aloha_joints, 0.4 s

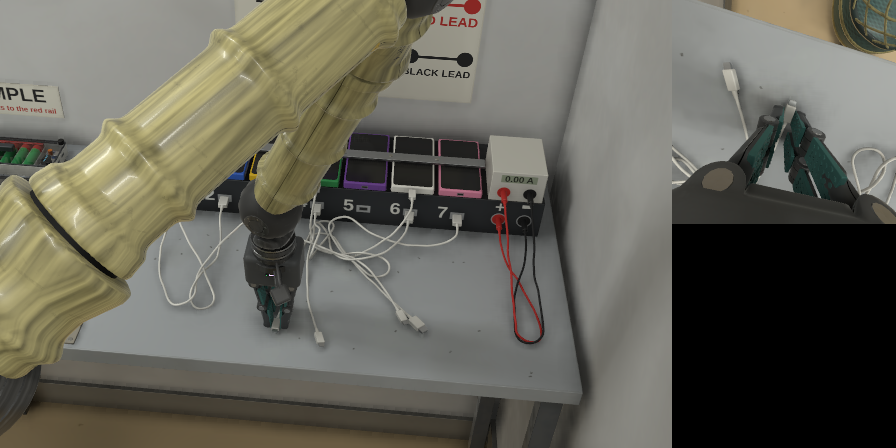R joints 124 28 13 122 -105 -23 -109, 609 -263 21, 13 3 -99, -26 97 0, 12. Torso joints 725. Base. Camera -232 -666 974, 72 27 -64, 37 -93 3
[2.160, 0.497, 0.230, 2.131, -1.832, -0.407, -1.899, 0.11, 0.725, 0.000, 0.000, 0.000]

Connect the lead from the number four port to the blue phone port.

[2.162, 0.498, 0.230, 2.132, -1.835, -0.409, -1.896, 0.00, 0.725, 0.000, 0.000, 0.000]
